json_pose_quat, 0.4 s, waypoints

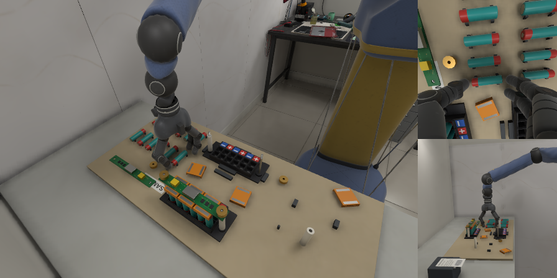R 791 -632 37, -2 2 -100, -95 32 3, 75, tips 0 -49 176, 15 48 178, -15 48 178. Base. Camera 1147 -312 529, -64 -37 -67, -46 88 -5
{"arm": {"position": [0.791, -0.632, 0.037], "rotation": [0.004, 0.584, -0.811, -0.013], "gripper": 0.075, "thumb": [0.000, -0.049, 0.176], "index": [0.015, 0.048, 0.178], "middle": [-0.015, 0.048, 0.178]}, "base": [0.000, 0.000, 0.000]}

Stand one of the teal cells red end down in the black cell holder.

{"arm": {"position": [0.791, -0.631, 0.035]}}
